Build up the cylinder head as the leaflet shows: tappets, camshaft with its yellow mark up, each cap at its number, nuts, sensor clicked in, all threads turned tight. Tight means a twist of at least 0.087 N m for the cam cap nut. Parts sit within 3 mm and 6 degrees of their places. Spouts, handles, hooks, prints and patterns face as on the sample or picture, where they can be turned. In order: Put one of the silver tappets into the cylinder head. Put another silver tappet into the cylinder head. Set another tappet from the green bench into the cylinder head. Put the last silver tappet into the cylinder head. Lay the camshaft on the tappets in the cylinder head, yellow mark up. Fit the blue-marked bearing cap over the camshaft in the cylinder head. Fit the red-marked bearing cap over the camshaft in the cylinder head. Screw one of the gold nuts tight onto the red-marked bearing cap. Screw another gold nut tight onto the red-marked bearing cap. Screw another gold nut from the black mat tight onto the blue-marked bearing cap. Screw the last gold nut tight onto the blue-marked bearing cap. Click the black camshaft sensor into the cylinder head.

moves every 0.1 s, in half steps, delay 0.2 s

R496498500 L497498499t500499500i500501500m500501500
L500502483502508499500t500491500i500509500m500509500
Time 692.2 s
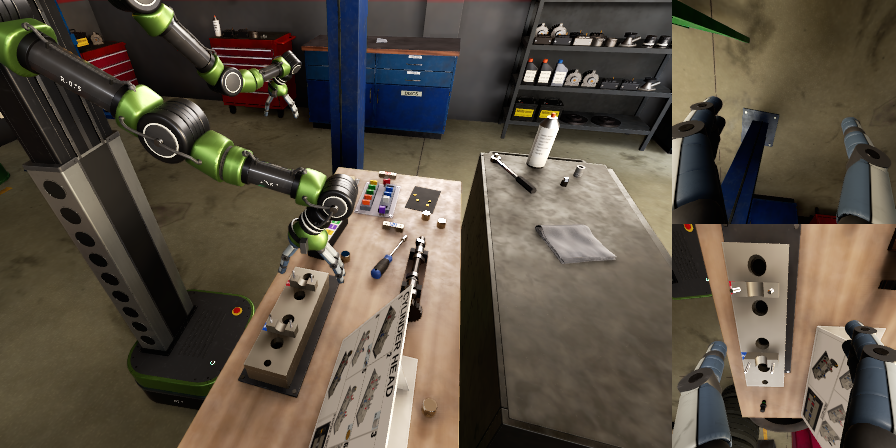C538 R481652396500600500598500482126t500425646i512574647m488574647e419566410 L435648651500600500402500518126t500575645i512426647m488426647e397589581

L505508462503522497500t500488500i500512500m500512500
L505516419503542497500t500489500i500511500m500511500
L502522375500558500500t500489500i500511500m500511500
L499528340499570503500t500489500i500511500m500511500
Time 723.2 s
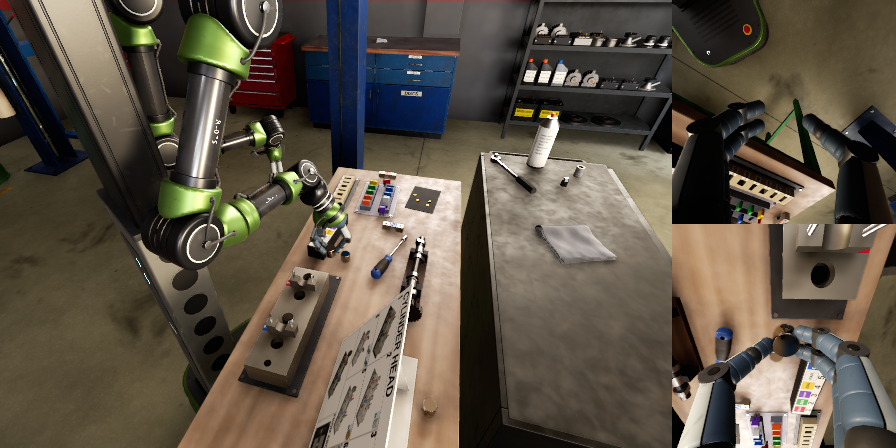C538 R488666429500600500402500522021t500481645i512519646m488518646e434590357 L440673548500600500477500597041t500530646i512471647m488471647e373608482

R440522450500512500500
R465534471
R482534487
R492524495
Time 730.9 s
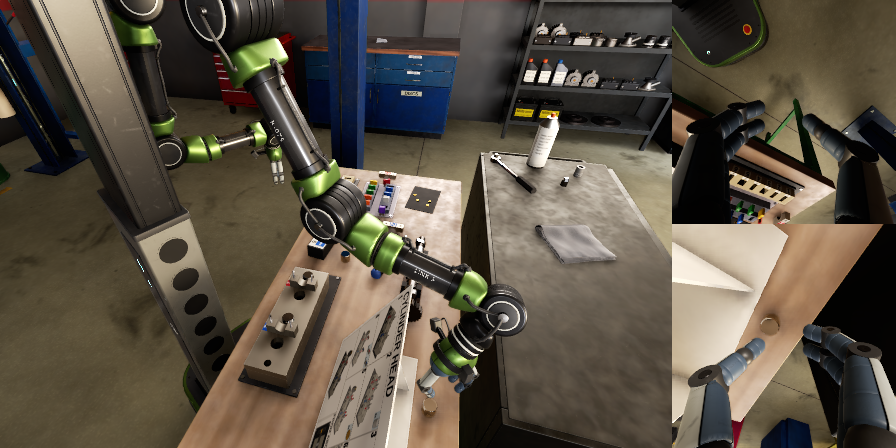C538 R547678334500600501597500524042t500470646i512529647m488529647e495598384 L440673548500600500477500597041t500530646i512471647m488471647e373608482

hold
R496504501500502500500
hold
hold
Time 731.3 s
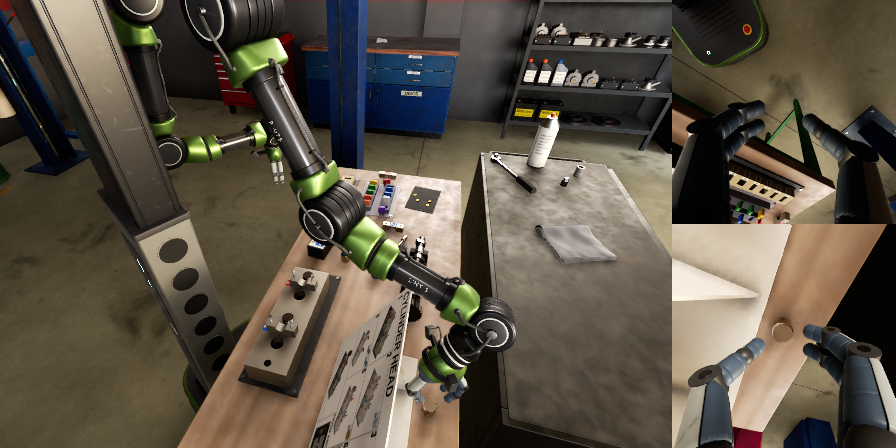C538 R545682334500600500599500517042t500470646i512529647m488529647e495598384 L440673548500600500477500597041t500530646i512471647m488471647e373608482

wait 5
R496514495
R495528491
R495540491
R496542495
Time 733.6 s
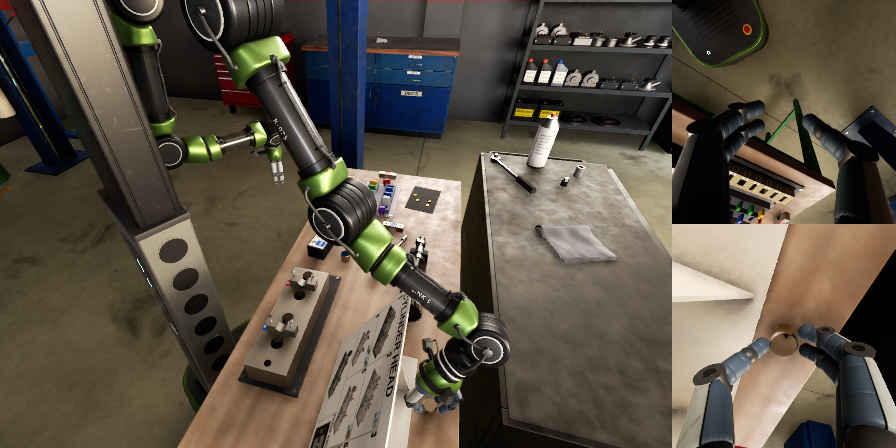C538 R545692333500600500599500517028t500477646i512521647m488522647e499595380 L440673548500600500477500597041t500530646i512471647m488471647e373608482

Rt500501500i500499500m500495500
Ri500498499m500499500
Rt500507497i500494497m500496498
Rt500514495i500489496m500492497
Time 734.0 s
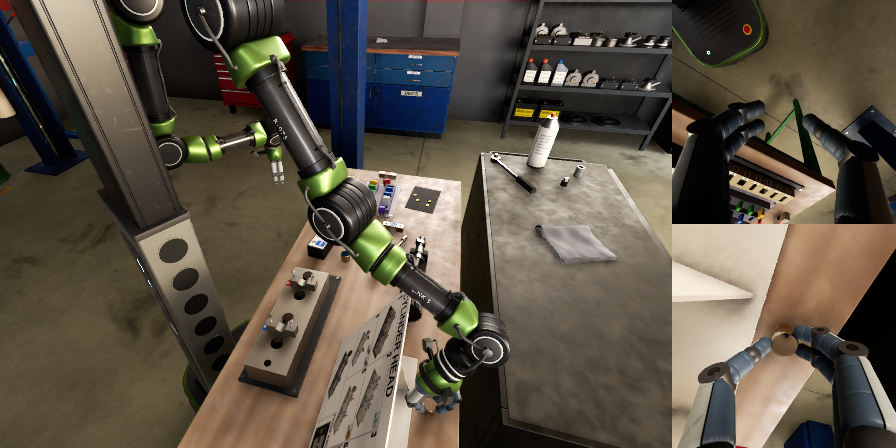C538 R545692333500600500599500517024t500478646i512519647m488519647e499595380 L440673548500600500477500597041t500530646i512471647m488471647e373608482

Rt500518493i500486496m500488496
Ri500486496
Ri500486495m500489496
Rt500515494
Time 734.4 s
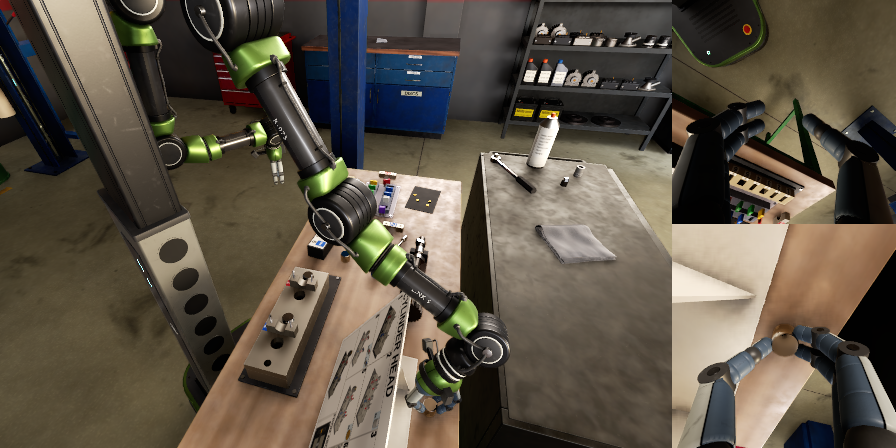C538 R545692333500600500599500517021t500481645i512519647m488518646e499595380 L440673548500600500477500597041t500530646i512471647m488471647e373608482

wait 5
R497496499
R497492499
R497484499
R498476501
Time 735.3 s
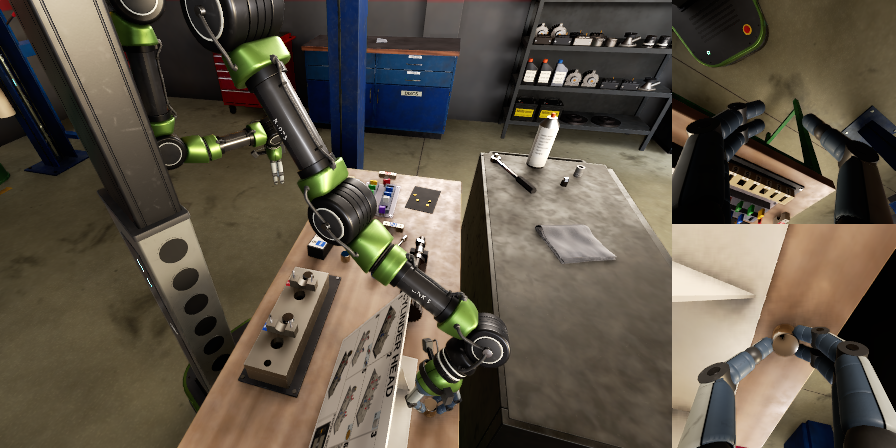C538 R545692333500600500599500517021t500481645i512519647m488518646e499595380 L440673548500600500477500597041t500530646i512471647m488471647e373608482

R498468501
R498464501
R496464501
R496472501
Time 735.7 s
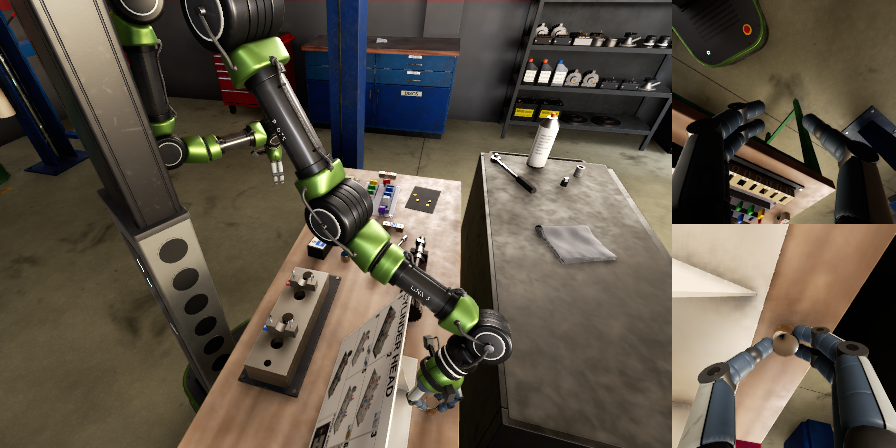C538 R545687333500600500599500517021t500481645i512519647m488518646e497597381 L440673548500600500477500597041t500530646i512471647m488471647e373608482

hold
hold
R497496499
hold
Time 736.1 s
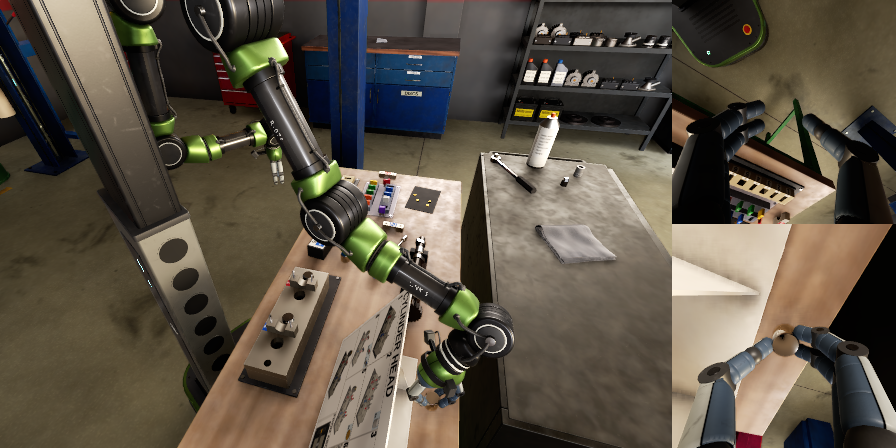C538 R544684333500600500599500517021t500481645i512519647m488518646e496598383 L440673548500600500477500597041t500530646i512471647m488471647e373608482

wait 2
R515490494500510500500
R532478494500512500500
R553458516500482500500
R565442546500442500500
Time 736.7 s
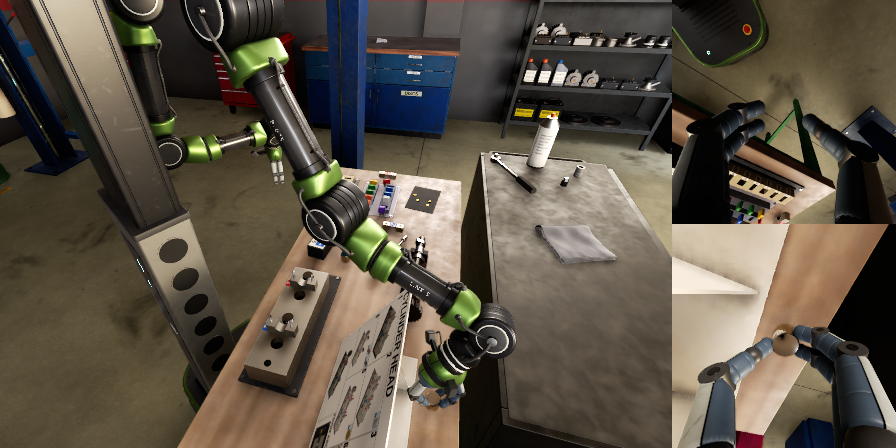C538 R546683333500600500599500514021t500481645i512519647m488518646e498596381 L440673548500600500477500597041t500530646i512471647m488471647e373608482

R568444577500406500500
R562456596500390500500
R544472620500392500500
R522480641500404500500
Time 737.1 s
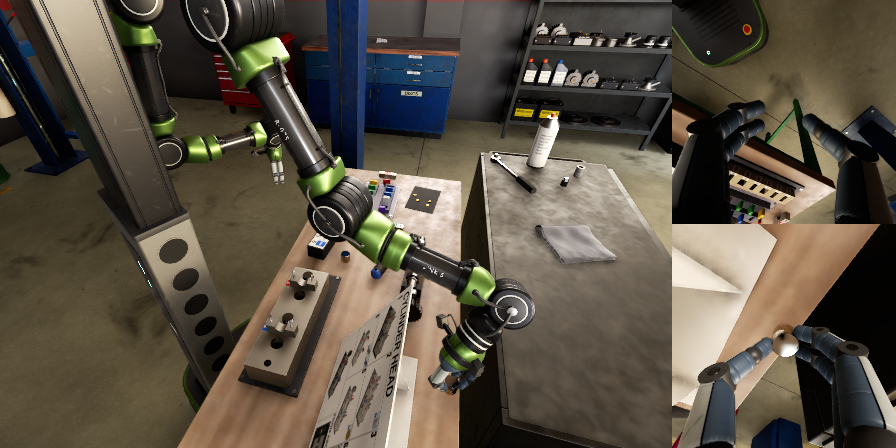C538 R558675344500600500582500557021t500481645i512519647m488518646e497599389 L440673548500600500477500597041t500530646i512471647m488471647e373608482

R495472654500424500500
R477456659500442500500
R474446662500454500500
R477446663502456499500t500514495i500485494
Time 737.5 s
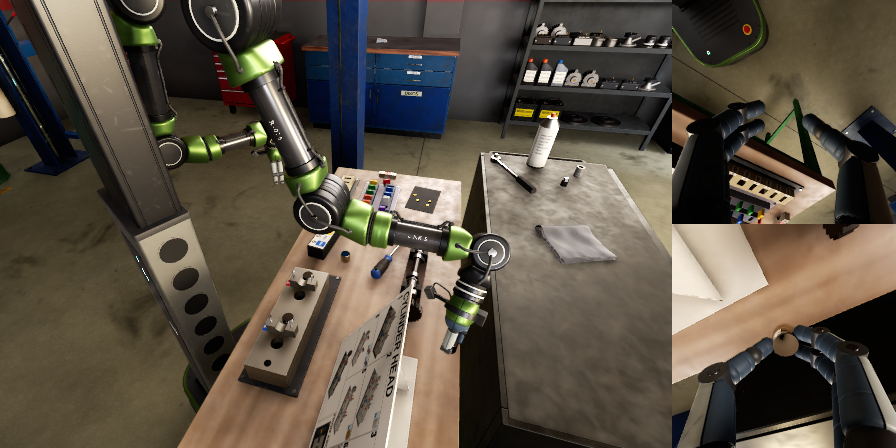C538 R559671365499600500554501584021t500481645i512519647m488518646e485605402 L440673548500600500477500597041t500530646i512471647m488471647e373608482

R465462666502456499500
R444478663502456499500
R417492654502458499500
R397496644502458499500
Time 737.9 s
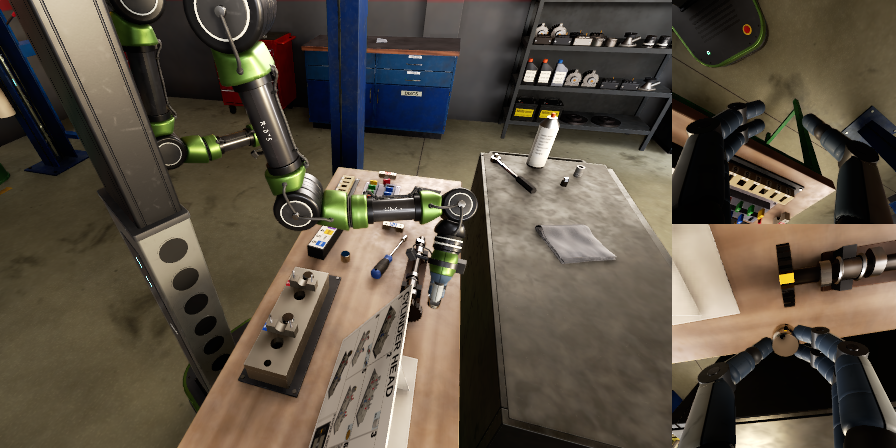C538 R553665391500600499532501595021t500481645i512519647m488518646e473608408 L440673548500600500477500597041t500530646i512471647m488471647e373608482

R383498637502456499500
R382498635503450501500
R397500638503438501500
R413500636503424501500
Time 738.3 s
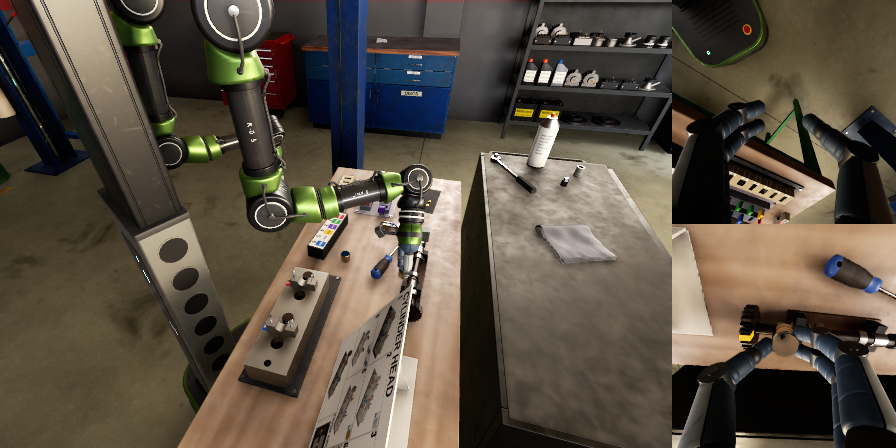C538 R537664414500600499508501600021t500481645i512519647m488518646e455609407 L440673548500600500477500597041t500530646i512471647m488471647e373608482

R414502610503406501500
R408502574503392501500
R400504530503382501500
R402506501503378501500
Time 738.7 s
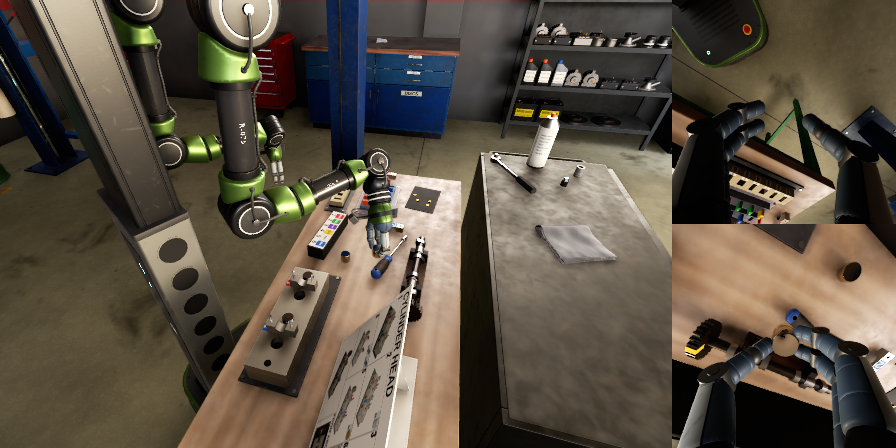C538 R522664432500600499462501592021t500481645i512519647m488518646e445608399 L440674548500600500477500597041t500530646i512471647m488471647e373608482

R418518493502384499500
R442532499502396499500
R465544505502420499500
R481548507502446499500
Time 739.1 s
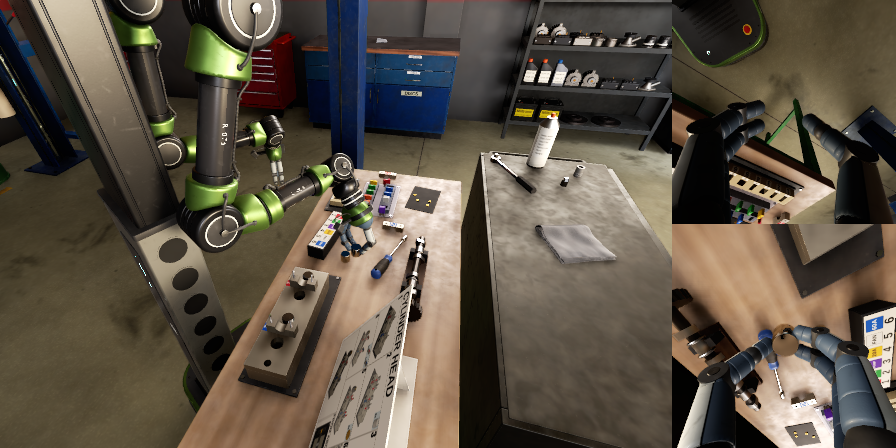C538 R508668433500600499411500546021t500481645i512519647m488518646e432601383 L440673548500600500477500597041t500530646i512471647m488471647e373608482

R491536505500470500500
hold
R498508501
hold
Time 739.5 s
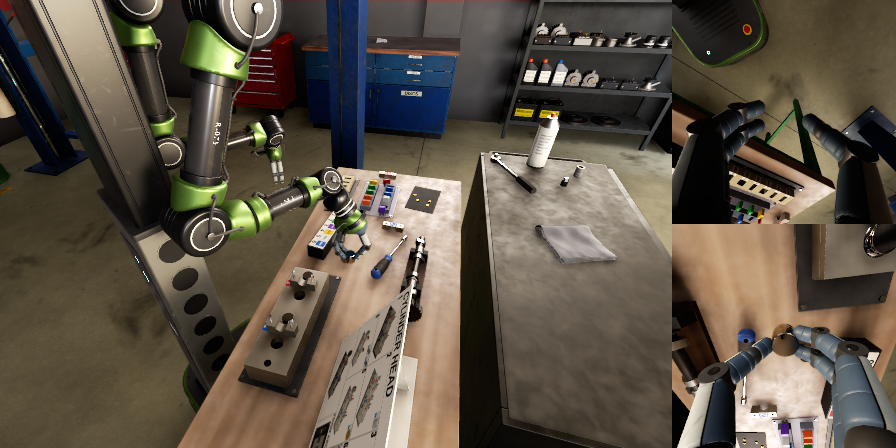C538 R507673433500600499404500529021t500481645i512519647m488518646e430600379 L440673548500600500477500597041t500530646i512471647m488471647e373608482

Rm500488495
hold
hold
hold
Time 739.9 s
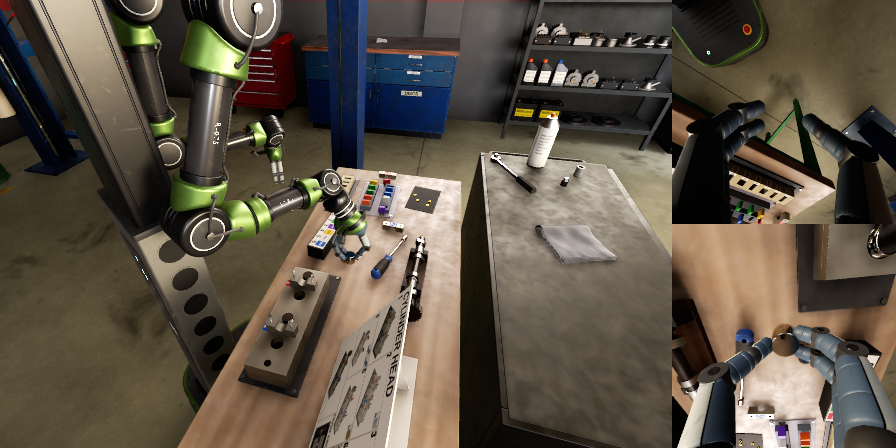C538 R506673433500600499404500529020t500481645i512518647m488517646e429600380 L440673548500600500477500597041t500530646i512471647m488471647e373608482

hold
R500500500
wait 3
B499499497
B497497487
B494494472
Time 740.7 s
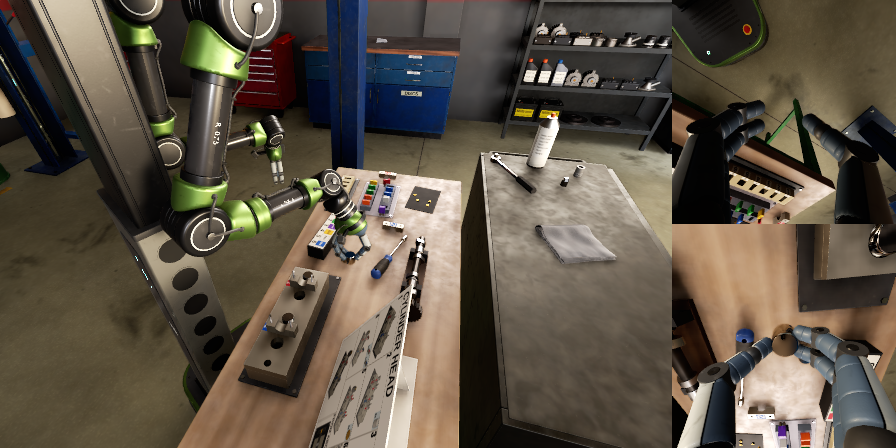C538 R507673433500600499404500529020t500481645i512518647m488517646e429600379 L440673548500600500477500597041t500530646i512471647m488471647e373608482

B490491458
R500500494 B487488447
B484487438
B483486431
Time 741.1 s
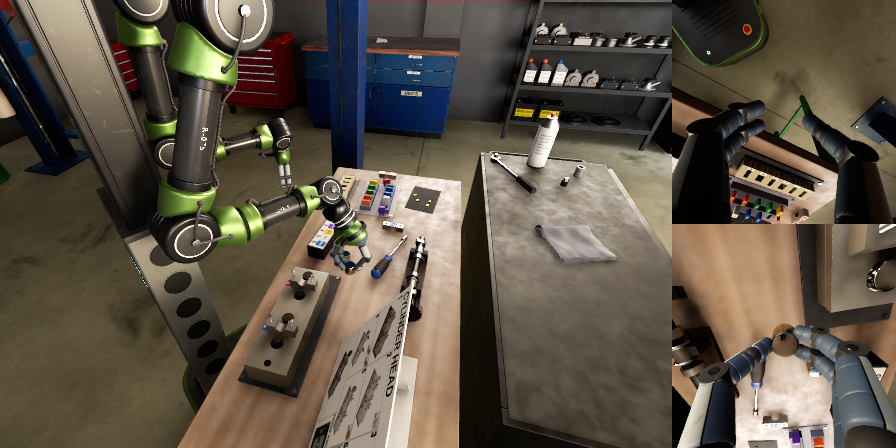C538 R505673416500600499408500540020t500481645i512518647m488517646e422600372 L453674538500600500489501599041t500530646i512471647m488471647e378608480

B482485428
B483485428
B483486431
R498498501 B485487437
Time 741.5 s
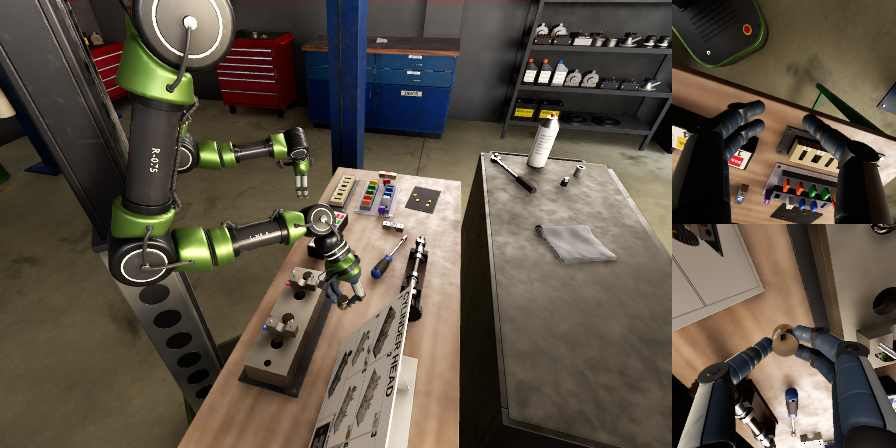C538 R497674385500600500419500559020t500481645i512518647m488517646e407600360 L472673515500600500510500599041t500530646i512471647m488471647e387608475

B487488446
B490491457
B493494470
B497497485
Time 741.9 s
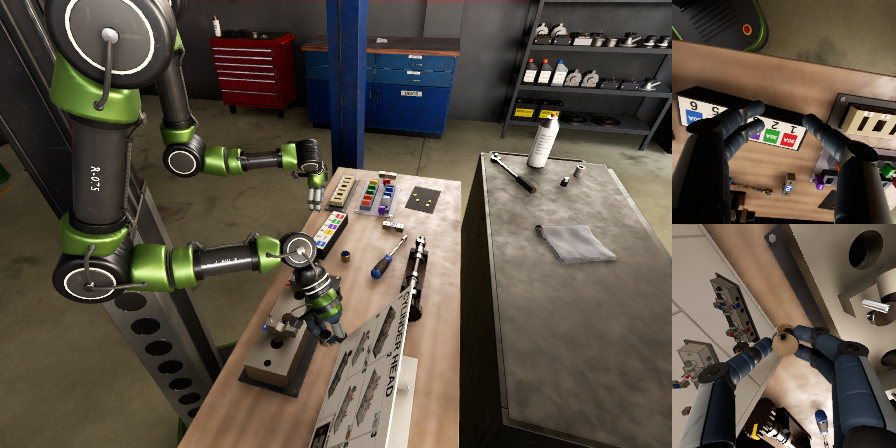C538 R487674363500600500430500572020t500481645i512518647m488517646e393600353 L483673495500600500527500596041t500530646i512471647m488471647e393608470

hold
hold
hold
hold
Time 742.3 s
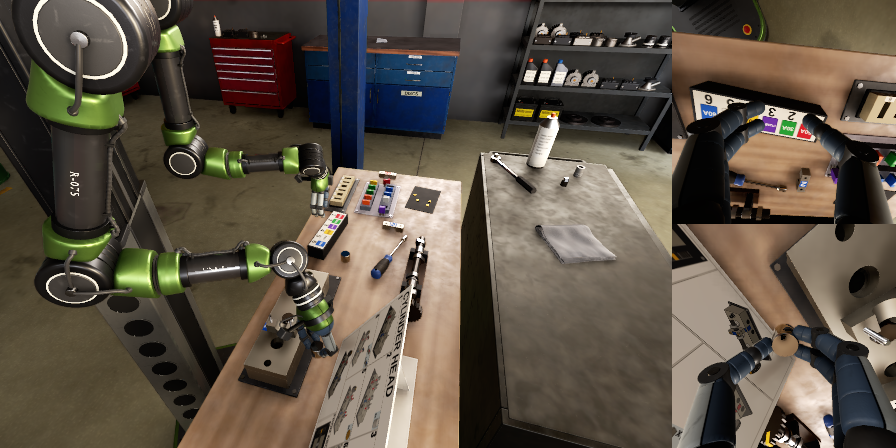C538 R485673360500600500432500573020t500481645i512518647m488517646e391600353 L485673492500600500529500596041t500530646i512471647m488471647e394608469

hold
R496496500
R488480502500494500500
R479458506500488500500
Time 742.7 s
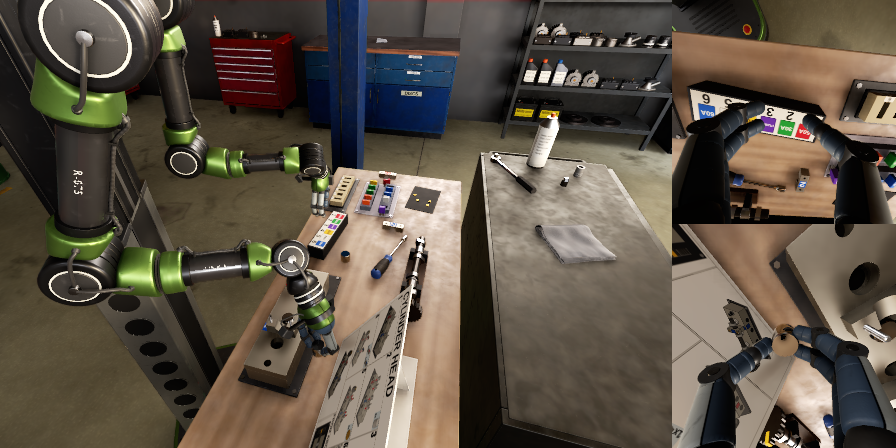C538 R485673360500600500432500573020t500481645i512518647m488517646e391600353 L485673492500600500529500596041t500530646i512471647m488471647e394608469

R463426510500480500500
R446404516500472500500
R422410521502458499500
R403436526502444499500
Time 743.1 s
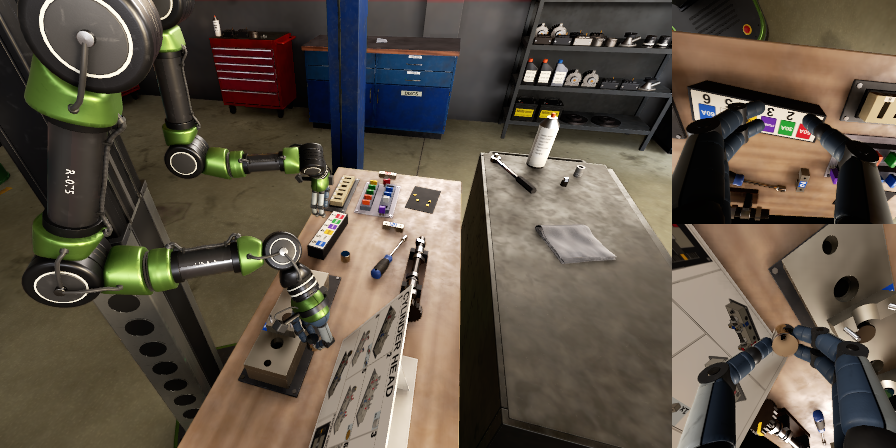C538 R479662362500600499424500565020t500481645i512518647m488517646e385596349 L485673493500600500529500596041t500530646i512471647m488471647e394608469

R399492528502440499500
R411542524500444500500
R434568517500458500500
R456570513503470501500
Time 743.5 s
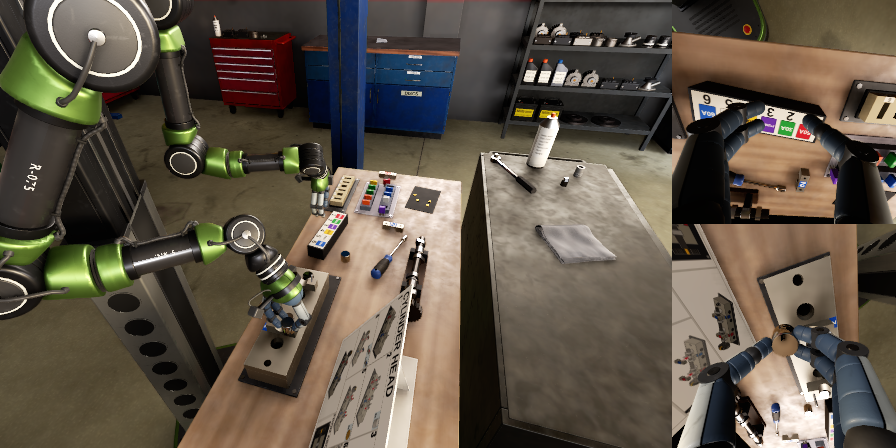C538 R465660365500600500409501542020t500481645i512518647m488517646e376585332 L485673492500600500529500596041t500530646i512471647m488471647e394608469

R473560508
R487550505
R493534503500496500500
hold
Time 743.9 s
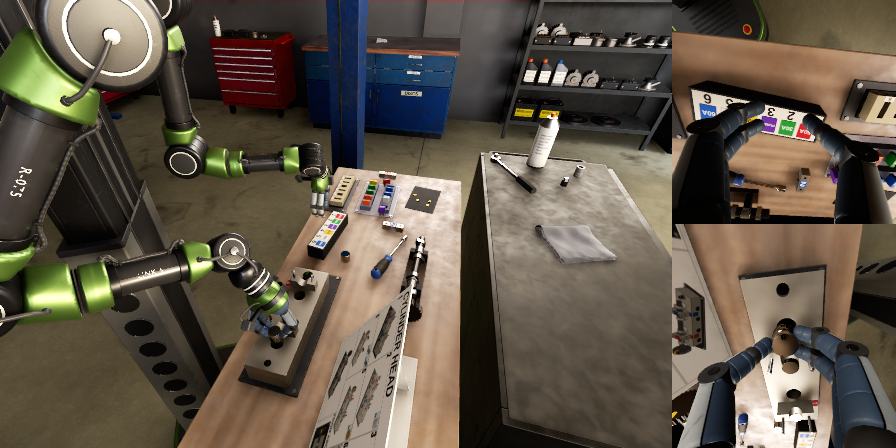C538 R460671366500600500405500530020t500481645i512518647m488517646e379583323 L485673492500600500529500596041t500530646i512471647m488471647e394608469

hold
hold
hold
hold
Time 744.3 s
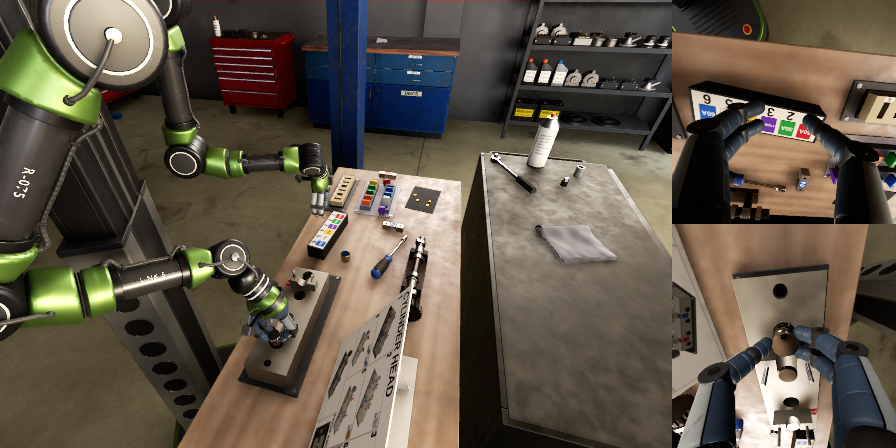C538 R459672367500600500404500529020t500481645i512518647m488517646e380583323 L485673492500600500529500596041t500530646i512471647m488471647e394608469

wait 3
R501500502498502501500
R501502504499502503500
R504506505497502503500
R503508503
R501512504499500503500
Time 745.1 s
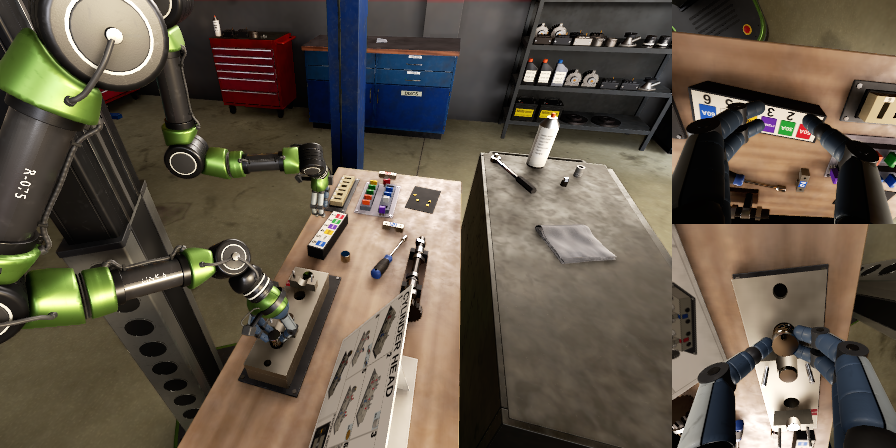C538 R460673367499600500405500530020t500481645i512518647m488517646e381584323 L485673492500600500529500596041t500530646i512471647m488471647e394608469

R501514502
R498518501
R498520501
hold
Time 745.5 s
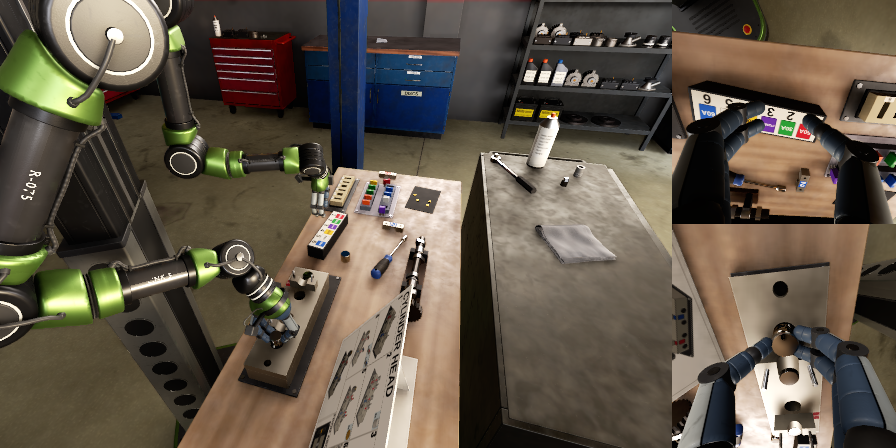C538 R460675367498600499405498530020t500481645i512518647m488517646e382586324 L485673492500600500529500596041t500530646i512471647m488471647e394608469

R500508500
hold
hold
hold
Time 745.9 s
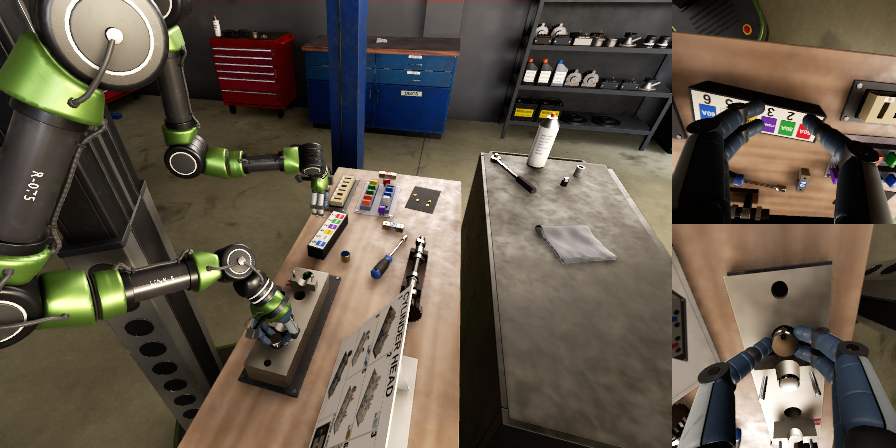C538 R460677367498600499405498530020t500481645i512518647m488517646e382586324 L485673492500600500529500596041t500530646i512471647m488471647e394608469

R498500501t500510497i500488496m500491497
Rt500503499i500496499m500497499
Rt500499500i500501500m500501500
Rt500498500i500502500m500502500
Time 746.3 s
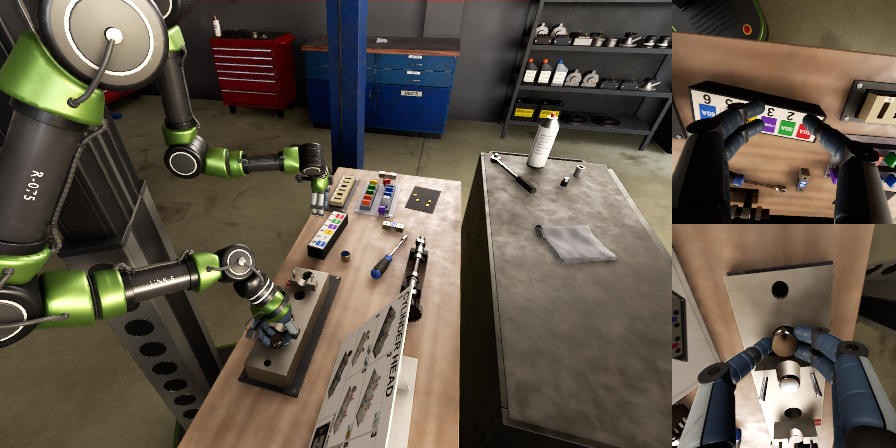C538 R460677367498600499405498530021t500480645i512518647m488517646e382586324 L485673492500600500529500596041t500530646i512471647m488471647e394608469

Rt500498500i500504500m500504500
Rt500498500
hold
Ri500502500m500502500
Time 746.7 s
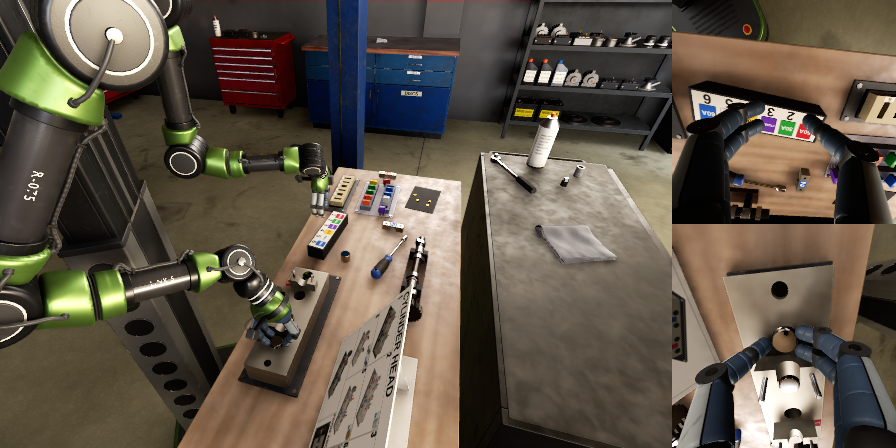C538 R460677367498600499405498530029t500476645i512522647m488521646e382586324 L485673492500600500529500596041t500530646i512471647m488471647e394608469

Rt500499500
Rm500502501
Rt500499500
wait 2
R500472500t500498500i500502500m500502500 L508504482500510500500
R502440499500502500500 L517508459500522500500
R516402496500510500500t500498500 L530516428500540500500
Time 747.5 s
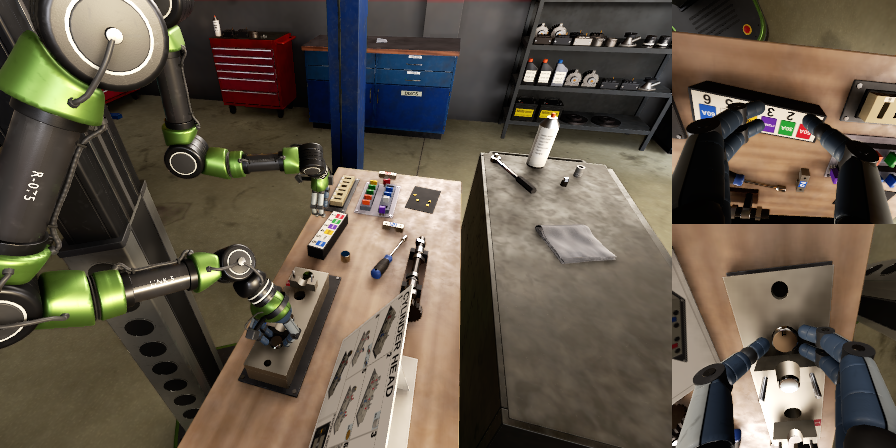C538 R460676367498600499405498530032t500475645i512524647m488524647e382586324 L485673492500600500530500595041t500530646i512471647m488471647e394608469

R538380492500526500500 L543520404500554500500
R582392484499554498500 L552526384500566500500
R621422475499584498500 L557528373500572500500
R651456468499602498500 L557528373500572500500
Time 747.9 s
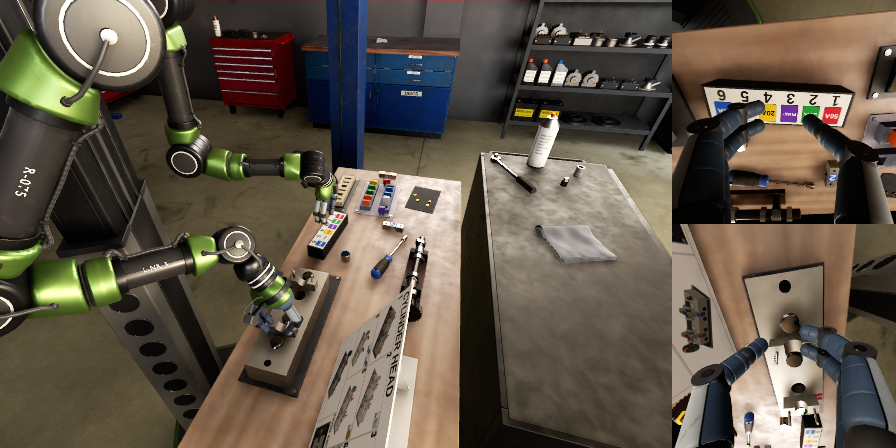C538 R467659366499600500411499546036t500473645i512526647m488526647e378586331 L493677476500600501558500582041t500530646i512471647m488471647e397609471

R659478463499608498500 L555526380497568499500
R639490466499594498500 L545522399497556499500
R610494473499574498500 L535516423497542499500
R566496483497546499500 L518508452499526498500
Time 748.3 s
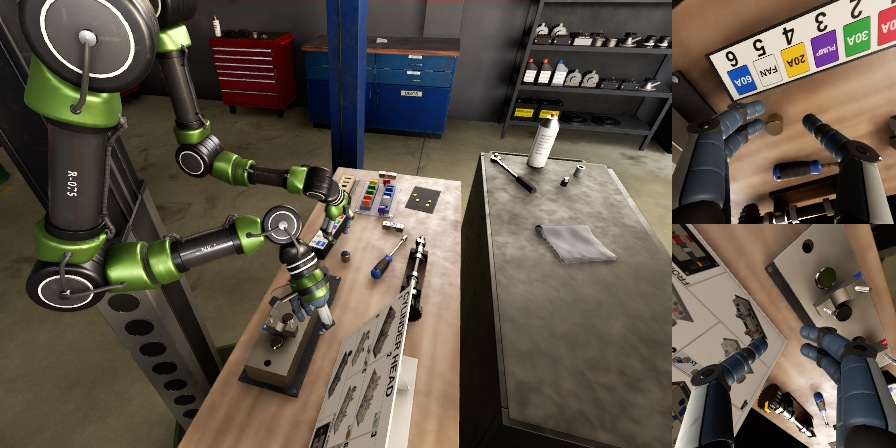C538 R491655361499600501449499586036t500473645i512526647m488526647e396602353 L501681459500600501582500557041t500530646i512471647m488471647e404609471

L508502476
L499500492
R500498500
hold
